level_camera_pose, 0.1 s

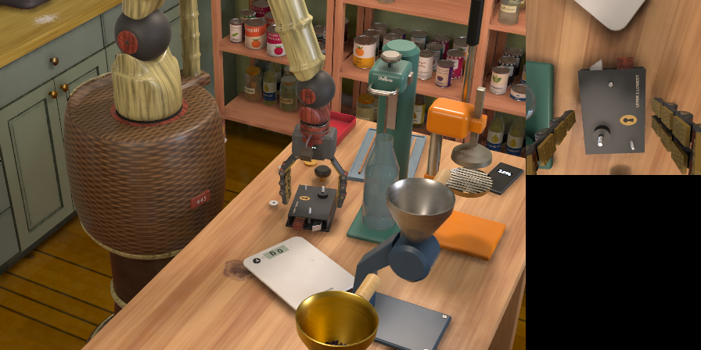R 105 1076 1603, 0 100 0, -97 0 23, 108. Camera 1116, 0 53 85, 100 1 0
R526769651500600500403500523108

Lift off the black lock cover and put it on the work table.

R526771651501600500403501523108
